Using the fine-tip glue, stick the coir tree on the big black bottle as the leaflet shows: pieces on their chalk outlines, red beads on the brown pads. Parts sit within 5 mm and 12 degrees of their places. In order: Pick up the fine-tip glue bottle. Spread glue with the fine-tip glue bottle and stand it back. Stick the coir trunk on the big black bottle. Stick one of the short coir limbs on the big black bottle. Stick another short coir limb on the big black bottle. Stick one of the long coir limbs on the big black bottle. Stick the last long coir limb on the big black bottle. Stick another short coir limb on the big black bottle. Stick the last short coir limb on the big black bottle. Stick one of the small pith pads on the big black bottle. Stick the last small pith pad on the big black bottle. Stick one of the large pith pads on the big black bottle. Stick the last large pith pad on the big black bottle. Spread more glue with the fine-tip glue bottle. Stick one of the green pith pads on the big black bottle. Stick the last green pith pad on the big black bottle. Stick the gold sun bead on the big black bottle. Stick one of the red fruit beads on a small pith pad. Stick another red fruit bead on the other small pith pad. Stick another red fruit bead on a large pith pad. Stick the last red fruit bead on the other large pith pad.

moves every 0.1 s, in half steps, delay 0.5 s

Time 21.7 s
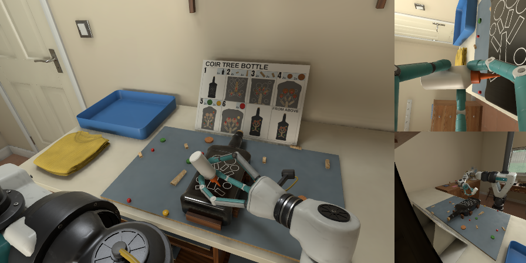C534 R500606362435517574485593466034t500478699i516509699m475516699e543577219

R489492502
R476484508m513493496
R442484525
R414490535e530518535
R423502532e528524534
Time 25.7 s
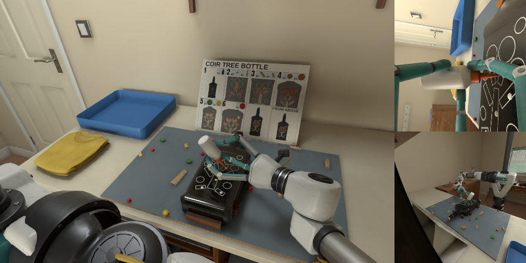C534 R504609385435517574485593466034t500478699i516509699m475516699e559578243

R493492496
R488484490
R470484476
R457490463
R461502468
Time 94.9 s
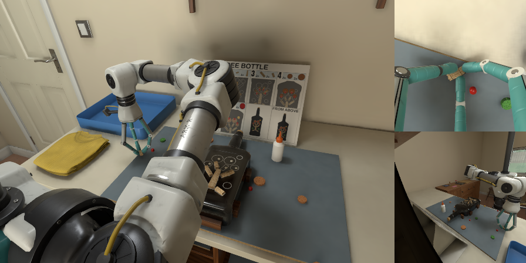C534 R436634426500600500559500581010t500489699i509504698m489507699e507551370

R634456424497576501500
R633460421498576499500
R635464422498572499500
R635468422498568499500e580492375
R634472424498562499500e572498373
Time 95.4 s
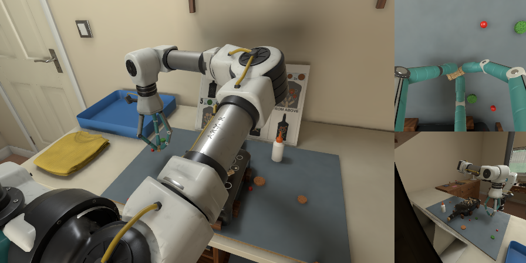C534 R459623414500600501583499555010t500489699i509504698m489507699e527544356

R626480429498550499500e560504379
R610490435498538499500
R583506451498522499500
R554514468
R525514483
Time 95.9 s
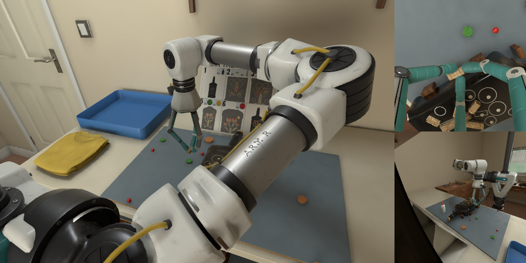C534 R492614396500600501600500499010t500489699i509504698m489507699e551539325

hold
R498500499498500499500
hold
hold
hold
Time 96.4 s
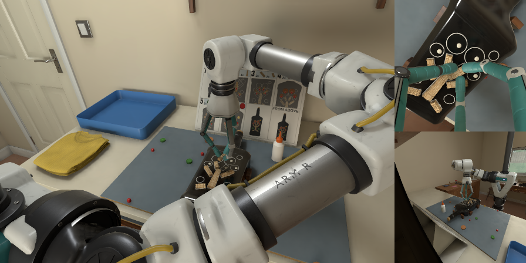C534 R512614385500600501597500477010t500489699i509504698m489507699e559542309

R497512498500504500500
R496524500500506500500
R497530501500506500500
R497526501t500505498i497498499m505494498
R498520499
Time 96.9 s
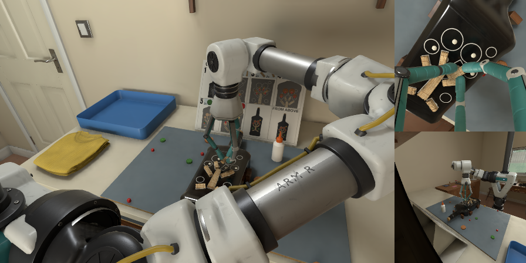C534 R512615384500600500597500477010t500489699i509504698m489507699e559542309

R497514498
R498508499
Rt500503499i498499499m504496498
Rt500501500i499500500m501499500
R497498501t500499500i501500500m499500500
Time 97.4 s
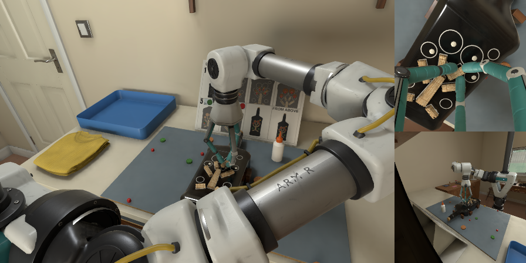C534 R512620385500600500597500474010t500489699i509504698m489506699e559544309

Rt500499500i501501500m499501500
Rt500498500i502501500m498501500
Ri502501500
hold
Rt500499500m499501500
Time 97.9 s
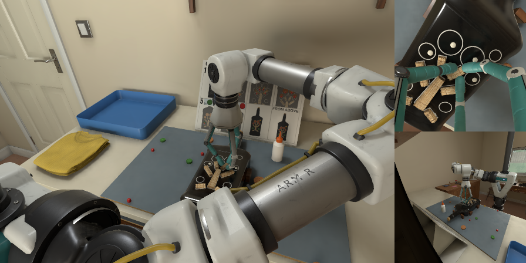C534 R512621384500600500597500474011t500488699i509505698m489506699e559545309

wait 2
Rm499500500
R497492498
R499474494501500498500
R505462482504498498500i501501500m501500500
R522462450508494495500t500499500e516498430
R543476411513490494500t500495501i505504501m497502501e528518378
R560496377520484491500t500493501i506505501m494503501e532542326
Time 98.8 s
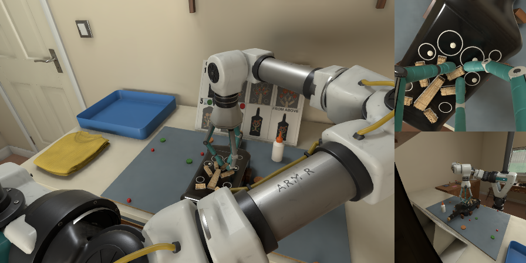C534 R512621385500600500597500474016t500486699i512506699m486508699e559545310

R570512357524480489500t500494500
R570522353527478484500i503502500
R567526358528478482500
R561528368526478481500
R556530375523478482500
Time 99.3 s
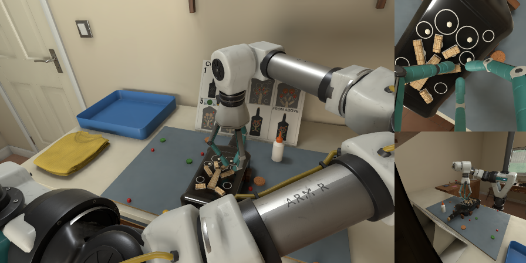C534 R517616376503600505598499478022t500482700i515508699m485509699e562544300

R555530381522480481500
R556532379521482482500e358646303
R557534377521482482500e318620306
R560534372518484483500e291594322
R561534375514488483500e292574358
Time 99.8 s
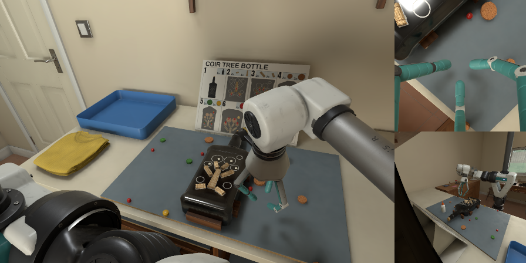C534 R533621347511596527599491493032t500478699i519511699m481511700e562565253

R551526397509492487500e333558408
R536518428505496492500e388542452
R519510460
hold
hold
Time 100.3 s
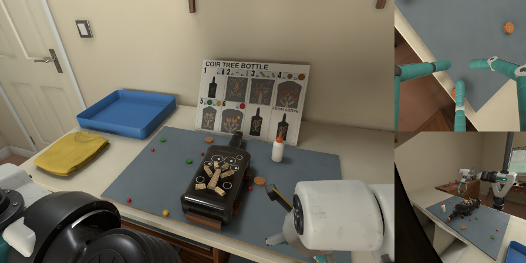C534 R548628320517588545597478505032t500478699i519511699m481511700e523596205

hold
hold
hold
hold
R497496501
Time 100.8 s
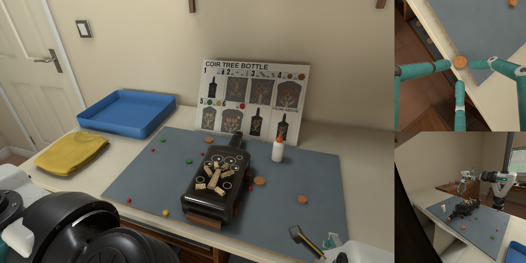C534 R553631310520586548596474506032t500478699i519511699m481511700e509601199

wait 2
R501514513501500498500
R505532522
R507542526503500499500
R507540523e506510509
R505530518
R503522514
hold
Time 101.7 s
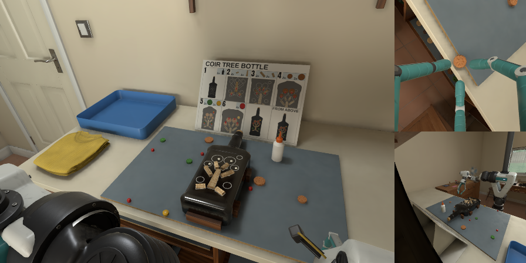C534 R553631311520586548596474506032t500478699i519511699m481511700e509601199

R498504503
hold
Rt500502500i498498500m502498500
Rt500504500i496497500m504497500
hold
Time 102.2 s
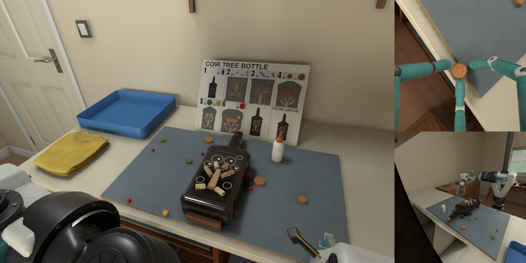C534 R555640316520585549596474506032t500478699i519511699m481511700e511602200

Rt500503501i496498500m504497500
Rt500503501i496498500
Rt500501500i497498499m503498499
Rt500504498i493496497m507496497
hold
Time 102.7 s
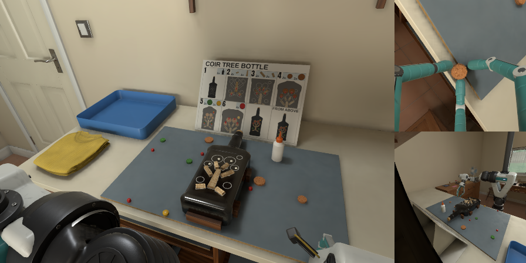C534 R555640316520585549596474506024t500482699i516509699m485509699e511602200

hold
Rt500502500i496498499m505498499
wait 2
R494484494t500503499m505497498
R488468492498498499500
R471448515493496500500e546478517
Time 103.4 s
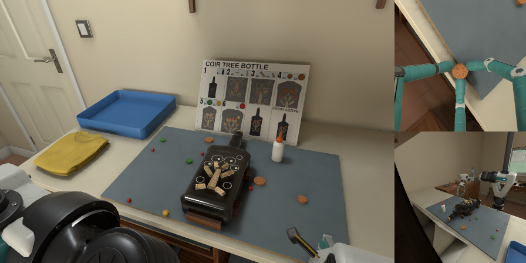C534 R555640316520585549596474506021t500483699i515508699m486508699e511602200

R457434549487494501500e604456545
R446430584480490502500e662424584
R442434603475488503500e690400623
R438440612471484505500
R438446619470484507500
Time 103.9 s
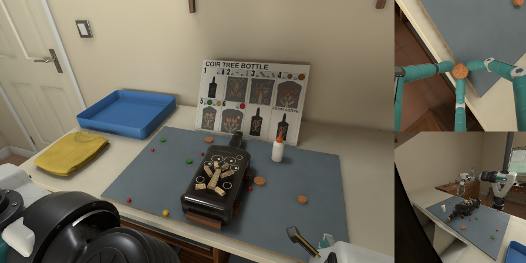C534 R554637315520585548596474507021t500483699i515509699m486509699e511602200

R438448624467482507500i495497498m505496498
R435448632467480507500i496497499m504497499e609386731
R432450640466480509500e574390737
R430454647466480509500i496498499e542398735
R428462646467480510500e514420724
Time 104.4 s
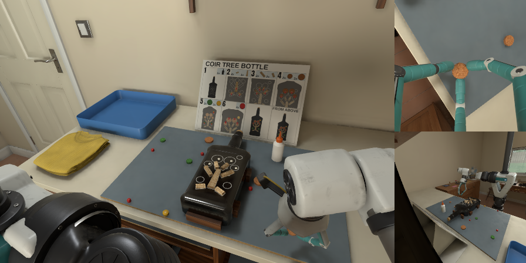C534 R543625333514593535596478518021t500483699i515508699m486509699e543585220

R431472641473482509500e491440703
R438482627481486507500e479462671
R451498595491492504500e480482617
R467510559e486494567
R484514528t500504499i495497498m506497498
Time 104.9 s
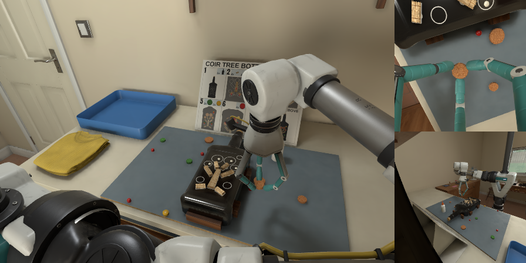C534 R529615360505599511593491536021t500482699i515508700m485508700e566560270

R494506510t500503499i496497498m505497498
hold
Ri496498499
Rm504498499
hold
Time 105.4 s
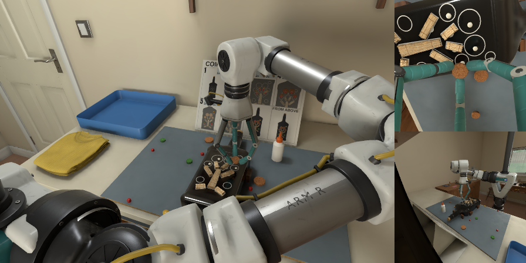C534 R518614382500600500590500543021t500482699i515508699m486508700e562551306

hold
hold
R497498498
hold
hold
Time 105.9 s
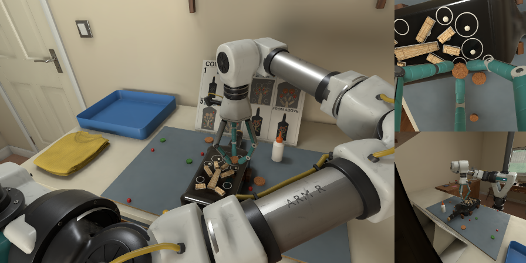C534 R518615382500600500590500543021t500482699i515508699m486508699e562551306

hold
R497510498
R497524498
R497530498499500502500
R497528501
R497520501500500500500
R497514501
hold
